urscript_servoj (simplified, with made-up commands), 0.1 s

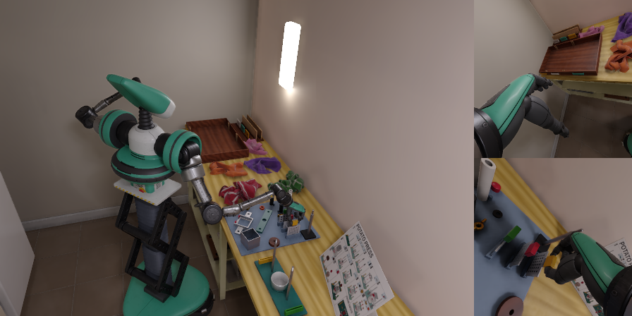R joints -13 29 49 94 20 -68 -2, 274 -689 937, -14 -15 -98, 75 -66 0, 13, tips 15 27 124, 15 65 125, 6 44 66, -10 41 58, -21 40 53. L joints 31 80 -1 129 77 -90 38, 394 313 1250, 0 0 -100, -100 0 0, 96, tips 15 12 123, 21 -106 124, 4 -106 125, -13 -107 122, -28 -104 102. Torso joints 388. Base. Camera -960 -1010 2044, 75 41 -52, 50 -86 4
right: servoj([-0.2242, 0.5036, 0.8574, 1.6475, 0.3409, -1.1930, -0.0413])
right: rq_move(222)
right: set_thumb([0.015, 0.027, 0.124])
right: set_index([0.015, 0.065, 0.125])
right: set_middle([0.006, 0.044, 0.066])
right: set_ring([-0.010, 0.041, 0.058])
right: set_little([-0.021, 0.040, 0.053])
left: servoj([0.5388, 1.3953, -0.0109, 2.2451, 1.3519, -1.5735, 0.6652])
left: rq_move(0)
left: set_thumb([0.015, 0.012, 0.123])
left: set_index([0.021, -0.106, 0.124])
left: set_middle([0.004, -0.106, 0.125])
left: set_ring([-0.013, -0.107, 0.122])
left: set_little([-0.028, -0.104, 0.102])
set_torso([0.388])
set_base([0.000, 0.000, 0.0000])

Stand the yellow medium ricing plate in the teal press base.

right: servoj([-0.2810, 0.4867, 0.9308, 1.7550, 0.3792, -1.2579, -0.0586])
right: rq_move(255)
right: set_thumb([0.016, 0.041, 0.120])
right: set_index([0.017, 0.051, 0.121])
right: set_middle([0.006, 0.044, 0.064])
right: set_ring([-0.010, 0.041, 0.056])
right: set_little([-0.021, 0.041, 0.052])
left: servoj([0.5153, 1.4004, 0.0126, 2.2478, 1.3557, -1.5694, 0.6647])
set_base([0.000, 0.000, 0.0002])
